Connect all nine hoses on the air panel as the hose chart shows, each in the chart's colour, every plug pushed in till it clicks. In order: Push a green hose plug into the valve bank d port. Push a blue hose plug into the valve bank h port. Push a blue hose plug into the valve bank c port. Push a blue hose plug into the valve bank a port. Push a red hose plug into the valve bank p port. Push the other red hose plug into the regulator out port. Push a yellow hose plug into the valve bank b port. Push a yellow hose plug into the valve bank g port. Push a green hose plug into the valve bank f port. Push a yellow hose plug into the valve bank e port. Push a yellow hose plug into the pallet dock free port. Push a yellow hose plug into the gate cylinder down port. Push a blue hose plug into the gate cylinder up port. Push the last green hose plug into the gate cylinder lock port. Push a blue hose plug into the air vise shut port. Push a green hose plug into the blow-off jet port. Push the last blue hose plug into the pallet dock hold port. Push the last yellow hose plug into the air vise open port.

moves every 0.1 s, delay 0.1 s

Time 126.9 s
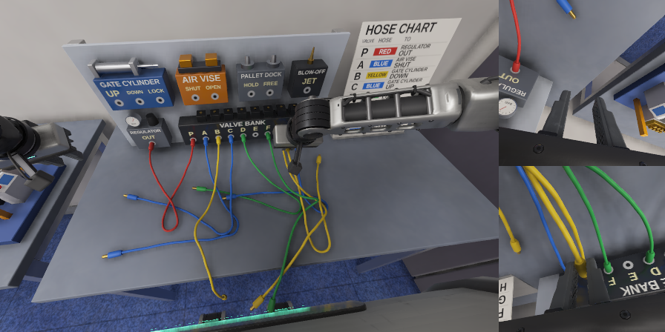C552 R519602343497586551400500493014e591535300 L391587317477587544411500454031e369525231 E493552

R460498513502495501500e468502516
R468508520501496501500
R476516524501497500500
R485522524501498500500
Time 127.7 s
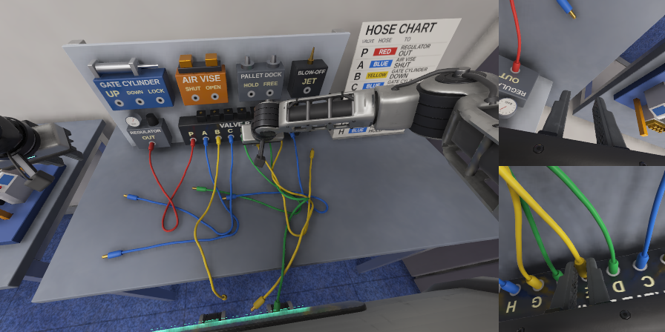C552 R505615359494585552401500488014e572543307 L391587317477587544411500454031e369525231 E493552

R499508505
hold
hold
hold
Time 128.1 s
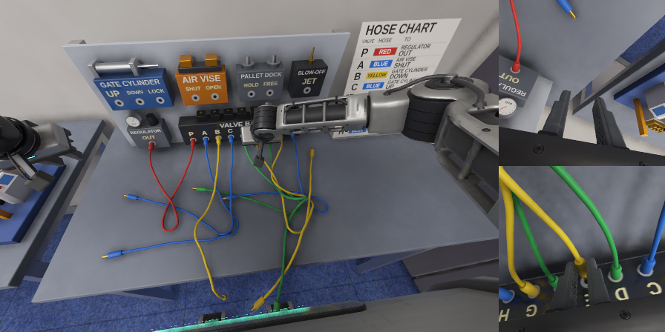C552 R505616360494585552401500488014e571545307 L391587317477587544411500454031e369525231 E493552

hold
R500500503
R500500505e498496501
R499500506
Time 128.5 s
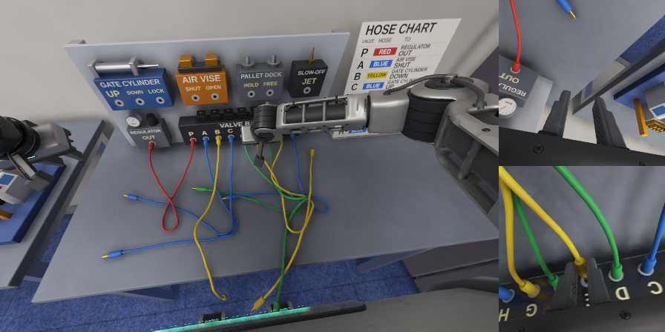C552 R505616361494585552401500488014e571544307 L391587317477587544411500454031e369525231 E493552

R499500507
R499500508
R499499509
R498498510
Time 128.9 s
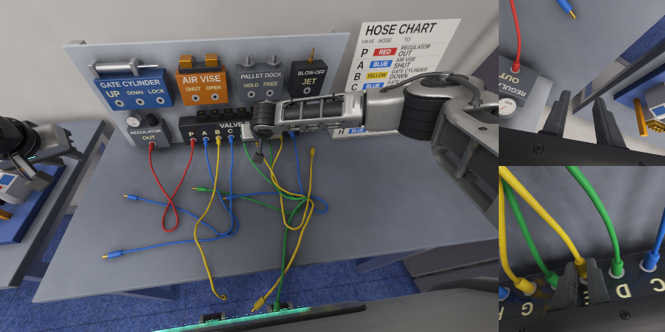C552 R504616364494585552401500488014e569544307 L391588317477587544411500454031e369525231 E493552

R498498512
R498497515
R498497514
R499497513
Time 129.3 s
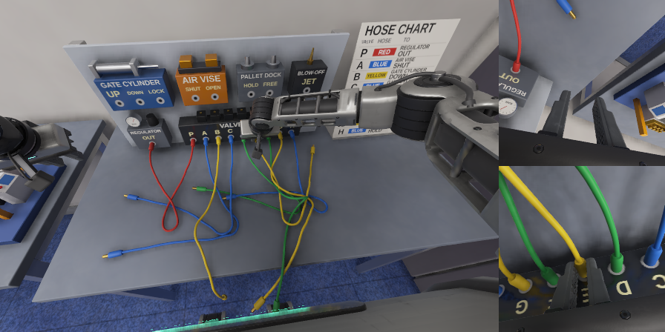C552 R504616367494586550401501488014e566544308 L391587317477587544411500454031e369525231 E493552

R499497512
hold
hold
R500498504
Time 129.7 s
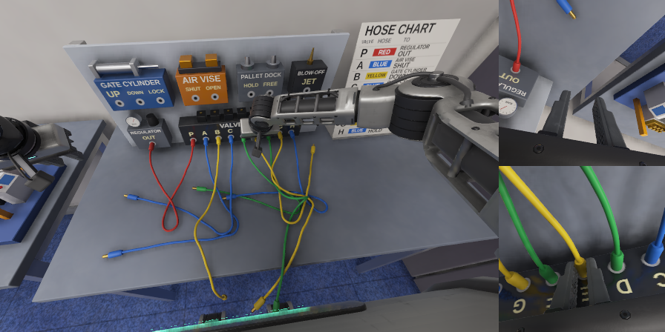C552 R504616368494586550401500488014e566544308 L391587317477587544411500454031e369525231 E493552

R500499499
R500500498
R500500498501499501517
hold
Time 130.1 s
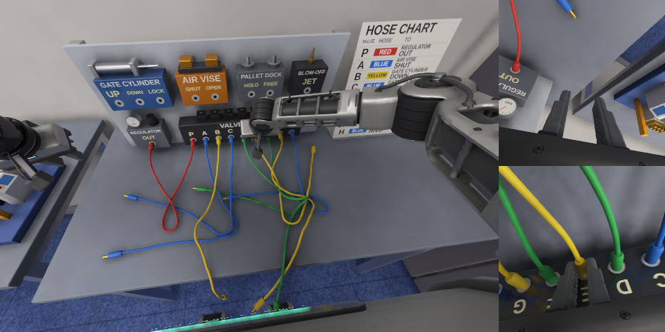C552 R504616367493585552401500487030e568545307 L391588317477587544411500454031e369525231 E493552

R500499499500500500500
R500500500
hold
hold
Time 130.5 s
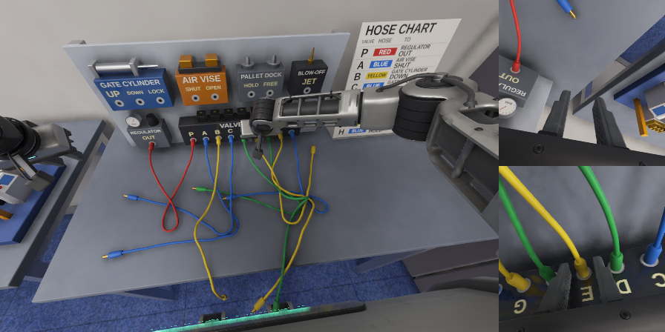C552 R504616367493585552401500487031e568545307 L391588317477587544411500454031e369525231 E493552

R501495495
R502489490
R506484484500501500500e514488499
R510483479500502500500e517487498
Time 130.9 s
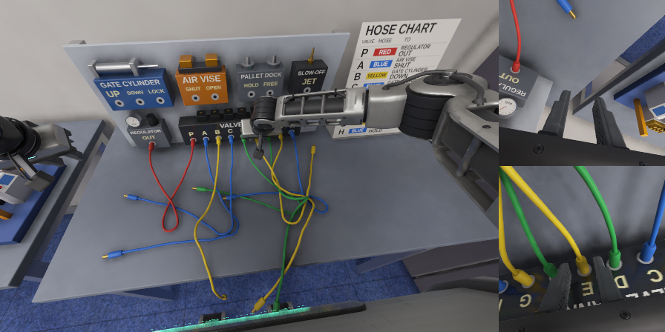C552 R505612363493585552401500487031e571542307 L391587317477587544411500454031e369525231 E493552

R520486480500504500500e523488495
R530490484499507500500e527491492
R541495491499510499500
R547498497499511499500
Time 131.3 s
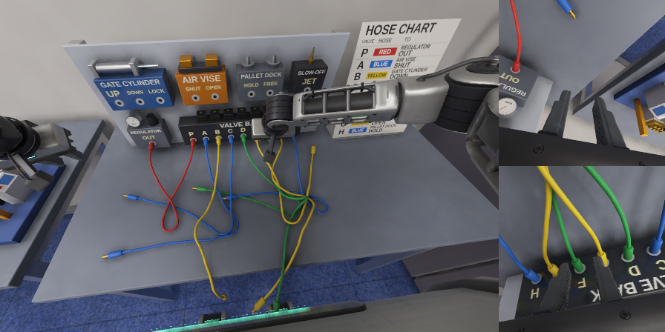C552 R520607356500585552400500499031e582538304 L391587317477587544411500454031e369525231 E493552

R551500500499512500500
R552501500499513500500
R551504500499512500500e526496484
R548506501499512500500
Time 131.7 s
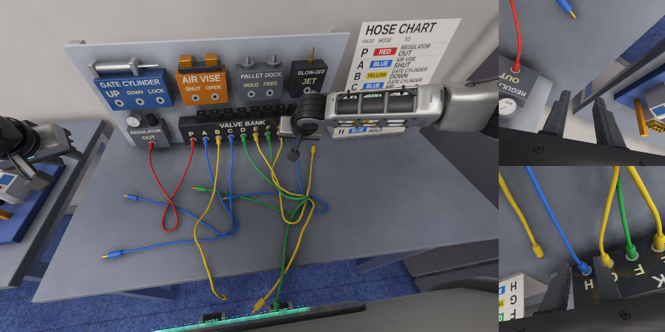C552 R542608356509586550401500517031e595537297 L391587317477587544411500454031e369525231 E493552

R541508501499510500500
R533511501499508500500
R522511501499505500500
R512509500500503500500
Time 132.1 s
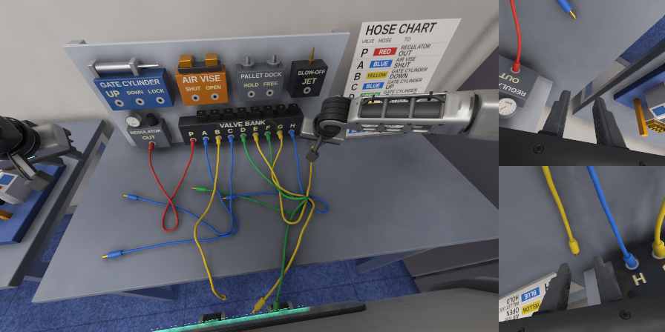C552 R554612357513587548404500527031e601538292 L391587317477587544411500454031e369525231 E493552

R504505500
R501502500
hold
hold
R502508505
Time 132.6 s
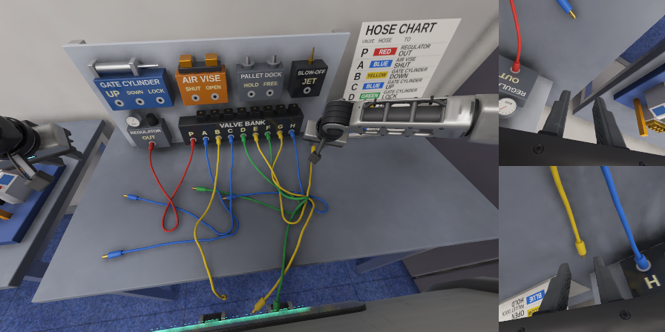C552 R555613357514586548404500528031e602539292 L391587317477587544411500454031e369525231 E493552

R504516511
R505521515
R504523515500501500500
R503521511e490508506
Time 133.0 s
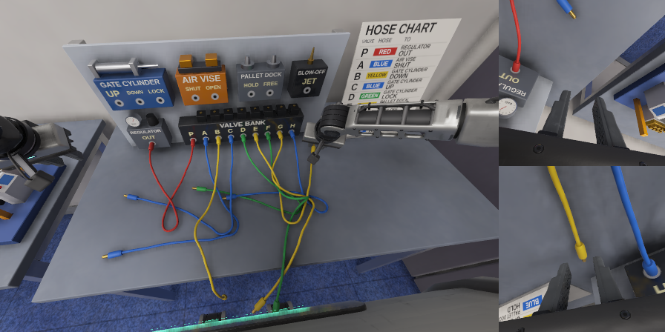C552 R556620362514587548404500528031e598543294 L391587317477587544411500454031e369525231 E493552

R501518505e493505504
R500512501
R500508500
R500504500
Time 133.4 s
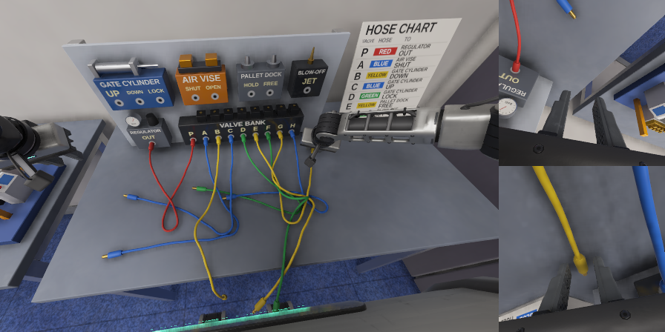C552 R557627364514587548404500529031e596545295 L391587317477587544411500454031e369525231 E493552

hold
hold
R500500500500500500470
hold
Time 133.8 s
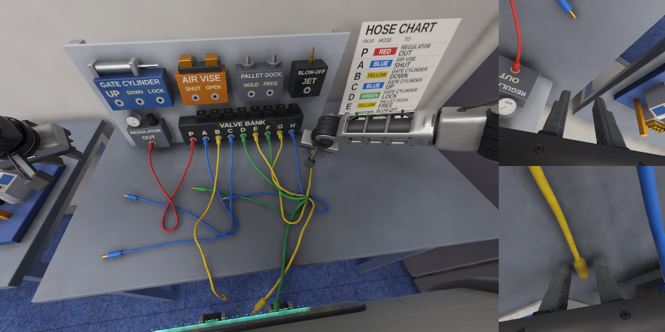C552 R557628364514586548404500529014e596545295 L391587317477587544411500454031e369525231 E493552

hold
hold
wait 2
R500491499
R499481499500499500500
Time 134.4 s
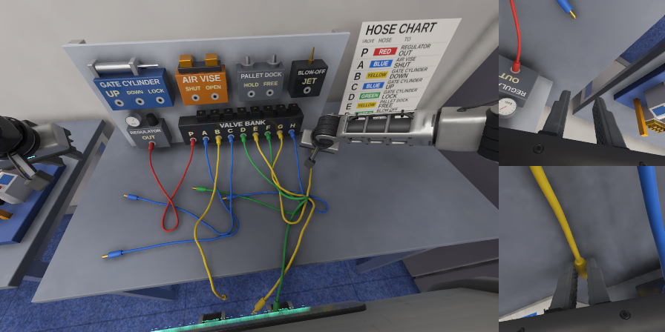C552 R557625363514586548404500529014e596544295 L391587317477587544411500454031e369525231 E493552

R497470498
R493463497500498500500
R486459495500496500500e506479499
R479457494500494500500
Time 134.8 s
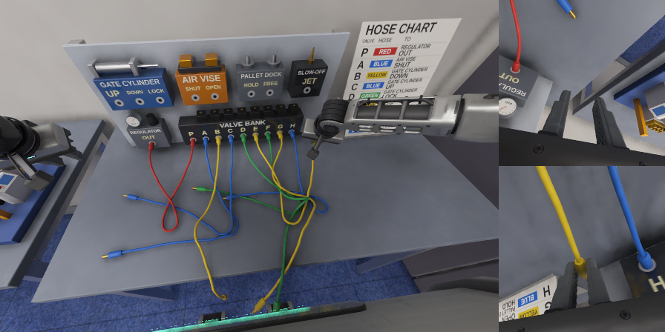C552 R553611362512586549403499525014e599537294 L391587317477587544411500454031e369525231 E493552

R473458494500492499500
R468460495500491499500
R464462496501490500500
R462462496501489500500
